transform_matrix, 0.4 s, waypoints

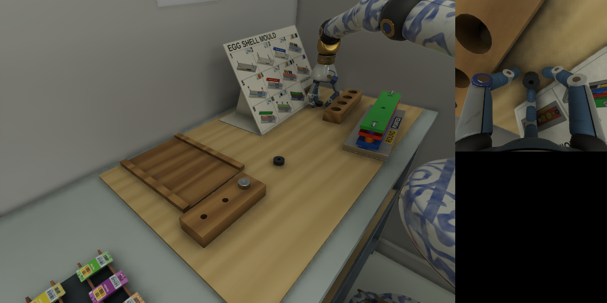R 605 -351 24, 0 0 -100, 95 30 0, 43, tips 0 -30 146, 26 15 147, -25 15 146. Base. Camera 203 545 425, 60 -58 -55, -72 -69 -5
matrix: -0.297 0.955 0.003 0.605 0.955 0.297 0.001 -0.351 0.000 0.003 -1.000 0.024; gripper: 0.043; thumb: 0.000 -0.030 0.146; index: 0.026 0.015 0.147; middle: -0.025 0.015 0.146
base: 0.000 0.000 0.000

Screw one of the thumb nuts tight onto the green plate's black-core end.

matrix: -0.290 0.957 0.006 0.605 0.957 0.290 -0.001 -0.351 -0.003 0.005 -1.000 0.024; gripper: 0.034; thumb: 0.000 -0.026 0.146; index: 0.022 0.012 0.147; middle: -0.022 0.013 0.146
